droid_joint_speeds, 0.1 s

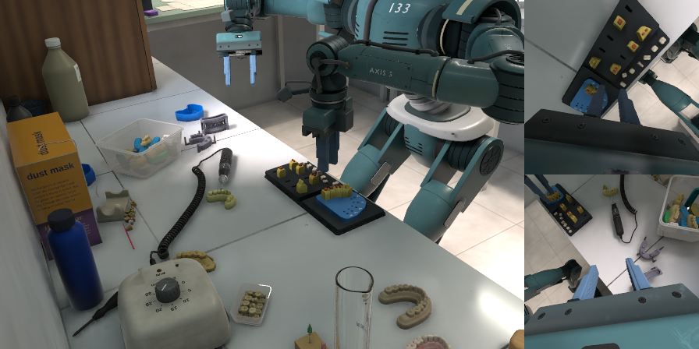R joints 79 76 -68 131 -82 61 -5, 396 -181 142, 32 54 -77, 86 -51 0, 50. L joints 91 49 -87 117 92 -93 1, 400 181 73, 0 0 -100, -92 -40 0, 25. Torso joints 264. Base. Camera 895 838 515, -41 -77 -49, -87 50 -6

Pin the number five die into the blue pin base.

[0.07, -0.02, 0.05, -0.03, 0.09, 0.09, 0.01, 0.55, 0.15, -0.76, -0.07, -0.38, 0.11, -0.02, -0.56, 0.77, -0.036, 0.000, 0.000, 0.00]
